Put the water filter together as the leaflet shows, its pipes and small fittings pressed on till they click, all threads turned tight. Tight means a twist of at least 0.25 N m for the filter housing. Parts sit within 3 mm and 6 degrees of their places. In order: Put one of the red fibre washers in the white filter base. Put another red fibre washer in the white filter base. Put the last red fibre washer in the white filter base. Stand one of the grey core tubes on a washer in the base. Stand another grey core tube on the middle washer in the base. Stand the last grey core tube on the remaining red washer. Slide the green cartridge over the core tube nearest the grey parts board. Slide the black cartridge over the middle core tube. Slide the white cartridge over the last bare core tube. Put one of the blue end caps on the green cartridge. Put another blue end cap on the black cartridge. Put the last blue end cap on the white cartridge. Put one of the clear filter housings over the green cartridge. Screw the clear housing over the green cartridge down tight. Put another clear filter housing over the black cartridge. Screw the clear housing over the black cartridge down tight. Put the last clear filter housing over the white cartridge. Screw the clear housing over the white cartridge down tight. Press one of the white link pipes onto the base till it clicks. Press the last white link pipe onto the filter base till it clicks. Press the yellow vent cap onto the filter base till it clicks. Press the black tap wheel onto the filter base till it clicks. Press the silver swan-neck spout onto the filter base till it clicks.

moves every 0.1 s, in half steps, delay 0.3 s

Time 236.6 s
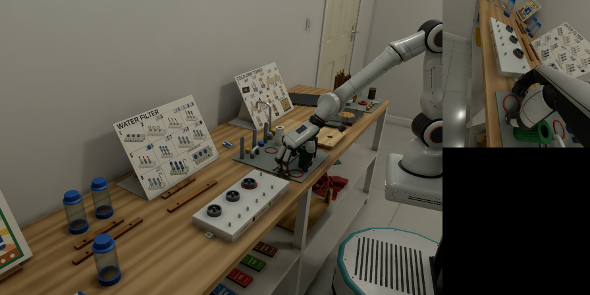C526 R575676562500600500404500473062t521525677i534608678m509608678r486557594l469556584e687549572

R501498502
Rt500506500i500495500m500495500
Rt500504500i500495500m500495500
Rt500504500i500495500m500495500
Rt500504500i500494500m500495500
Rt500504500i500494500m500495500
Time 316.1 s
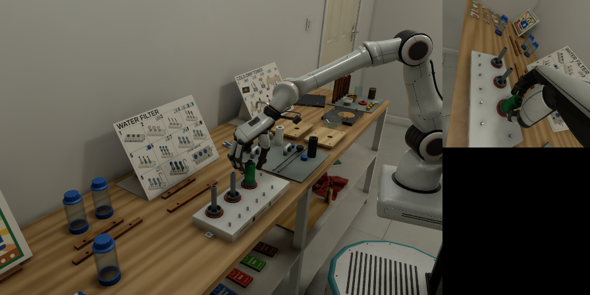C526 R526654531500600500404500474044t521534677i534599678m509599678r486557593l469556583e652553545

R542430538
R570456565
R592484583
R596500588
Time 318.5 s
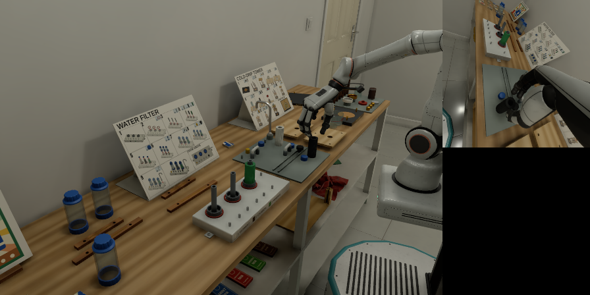C526 R601651601500600499404499473046t521533677i534600678m509600678r486557594l470555584e689547541

hold
hold
R499500498
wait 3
R498512497
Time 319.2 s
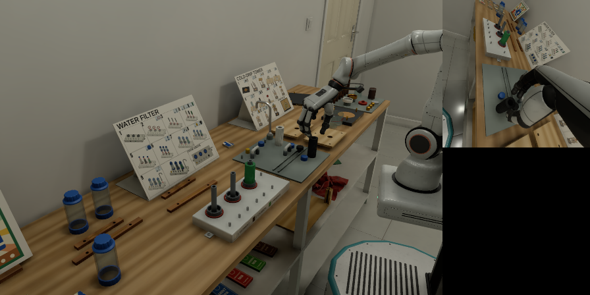C526 R600651601500600500404500473046t521533677i534600678m509600678r486557594l470555584e689547541

R494524495
R495534496
R500534500
R502530499
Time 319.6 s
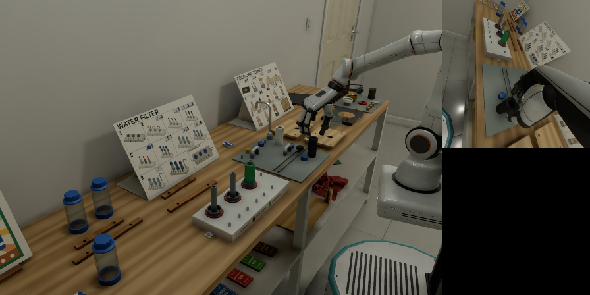C526 R600653600500600500404500473046t521533677i534600678m509600678r486557594l470555584e689547541

R502522499
hold
hold
hold
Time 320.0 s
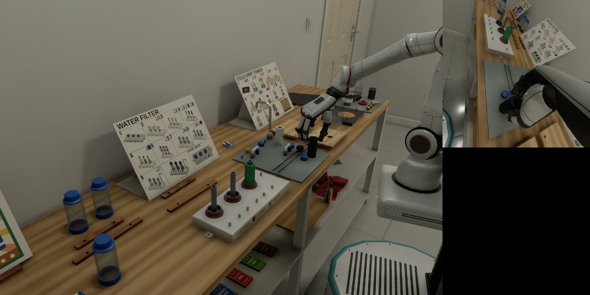C526 R599660600500600500404500473046t521533677i534600678m509600678r486557594l470555584e687547544

hold
Rt500503500i500497500m500497500
Rt500505500i500494500m500495500
Rt500505500m500495500
Rt500504500i500494500m500495500
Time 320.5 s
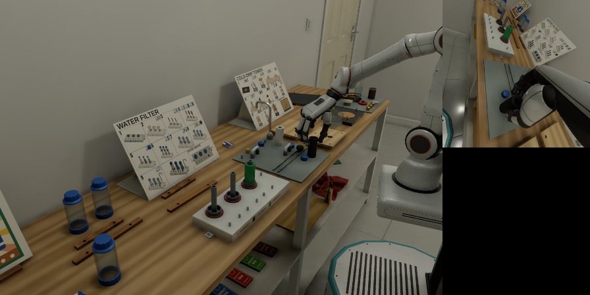C526 R599661600500600500404500473046t521533677i534600678m509600678r486557594l470555584e686547545

Rt500504500i500494500m500495500
Rt500504500i500494500m500495500
Rt500499500i500497500m500499500
Rt500505499i500497499m500498499r500501499l500500499
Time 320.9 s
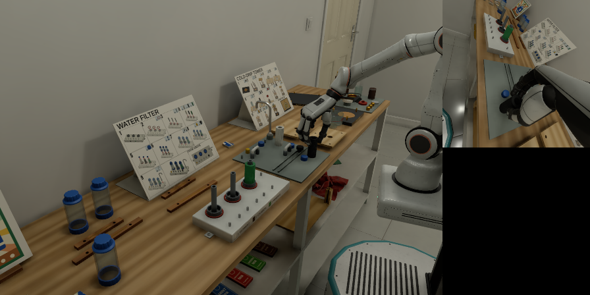C526 R599661600500600500404500473034t521538677i534593678m509594678r486557594l470555584e687547545

Rt501512497i499496498m500496498r500500496l500501497
Rt502517496i499494498m500494497l501501496
Rr500500496l501501496
Ri499492498m499493498r500500496l501501496
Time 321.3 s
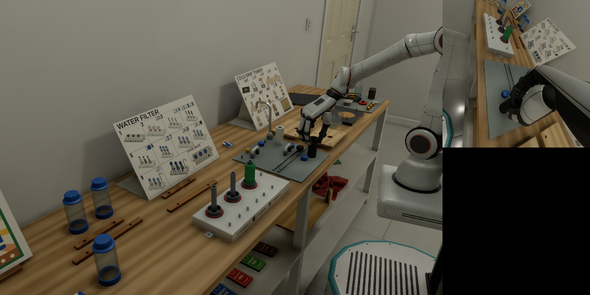C526 R599661600500600500404500473031t521538677i534590678m509592678r486557593l470555584e687547545

Rr500500496
Rr500501496l500501497
Rr500501496l500501497
hold
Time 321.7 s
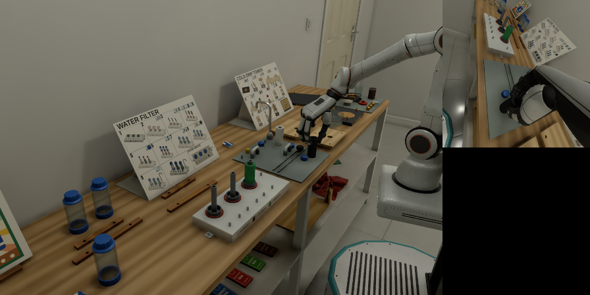C526 R599661600500600500404500473029t521541676i534590678m509591678r486557587l470557579e686547545

R500486500r500501496l500501497
R499468498
R495448494
R485434484r499502498l500501499
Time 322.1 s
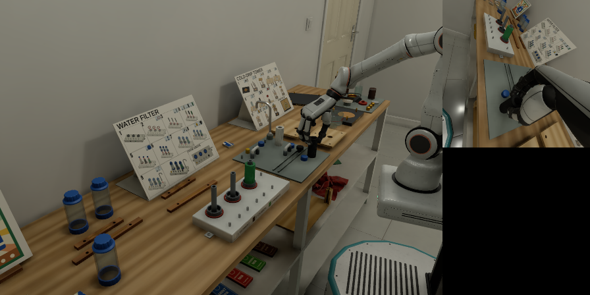C526 R599660600500600500404500473029t521540676i534590678m508591678r486558583l469558575e687547544

R466426466
R446426446
R427438428
R415454416
